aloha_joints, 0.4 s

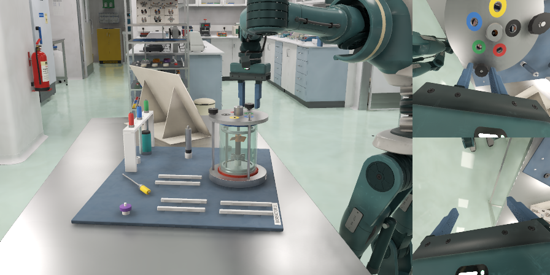R joints 117 30 -97 103 -66 92 -108, 407 -88 378, 0 0 -100, 0 100 0, 110. L joints 56 103 -63 135 -89 81 155, 269 385 223, 0 -1 -100, 85 52 -1, 37. Torso joints 469. Base. Camera -744 1142 474, 83 -49 -27, -51 -86 0
[0.973, 1.790, -1.094, 2.354, -1.552, 1.407, 2.710, 0.34, 2.045, 0.528, -1.686, 1.806, -1.145, 1.602, -1.880, 1.00, 0.469, 0.000, 0.000, 0.000]

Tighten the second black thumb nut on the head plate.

[0.970, 1.789, -1.091, 2.354, -1.551, 1.406, 2.782, 0.34, 2.045, 0.528, -1.686, 1.806, -1.145, 1.602, -1.880, 1.00, 0.469, 0.000, 0.000, 0.000]
